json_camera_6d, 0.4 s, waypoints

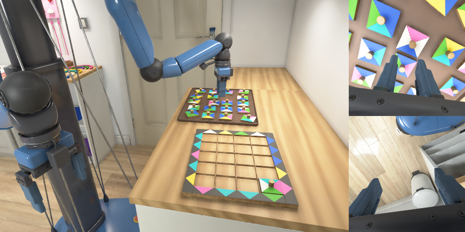R -248 159 493, 5 90 44, 48 -41 77, 94. L 213 -107 1030, 5 90 44, -4 -43 90, 33. Base. Camera 430, -5 -90 -44
{"right": {"position": [-0.248, 0.159, 0.493], "rotation": [-0.873, -0.174, 0.455, 0.485, -0.407, 0.774], "gripper": 0.094}, "left": {"position": [0.213, -0.107, 1.030], "rotation": [-0.998, 0.059, -0.011, -0.036, -0.435, 0.900], "gripper": 0.033}, "base": [0.000, 0.000, 0.000]}

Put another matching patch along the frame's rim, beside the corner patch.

{"right": {"position": [-0.248, 0.158, 0.493], "rotation": [-0.873, -0.174, 0.455, 0.485, -0.407, 0.774], "gripper": 0.094}, "left": {"position": [0.208, -0.165, 1.158], "rotation": [-0.985, -0.025, 0.169, 0.162, -0.445, 0.881], "gripper": 0.033}, "base": [0.000, 0.000, 0.000]}
